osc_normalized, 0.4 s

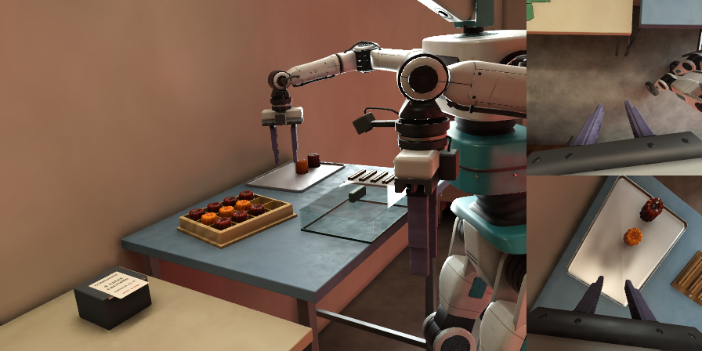R 476 -473 87, 0 1 -100, -97 25 0, 50. L 363 490 169, 0 0 -100, -51 -86 0, 50. Base. Camera 598 1148 508, -2 -96 -28, -99 5 -10

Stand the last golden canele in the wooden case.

[-0.324, -0.469, -0.005, 0.001, -0.006, -0.071, 0.23, 0.000, 0.000, 0.000, 0.000, 0.000, 0.000, 0.22, 0.000, 0.000, 0.000]
